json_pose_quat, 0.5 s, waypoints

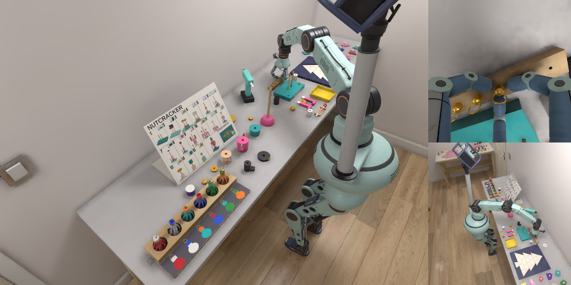R 512 -422 19, 0 0 -100, -84 -54 0, 25, tips 0 -20 132, 18 10 132, -17 10 132. Base. Camera -169 996 970, 48 -53 -70, -77 -63 -6
{"arm": {"position": [0.512, -0.422, 0.019], "rotation": [0.000, 0.879, -0.477, 0.000], "gripper": 0.025, "thumb": [0.000, -0.020, 0.132], "index": [0.018, 0.010, 0.132], "middle": [-0.017, 0.010, 0.132]}, "base": [0.000, 0.000, 0.000]}

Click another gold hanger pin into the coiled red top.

{"arm": {"rotation": [0.000, 0.879, -0.477, -0.001], "gripper": 0.010, "thumb": [0.000, -0.013, 0.133], "index": [0.011, 0.007, 0.133], "middle": [-0.010, 0.006, 0.133]}}
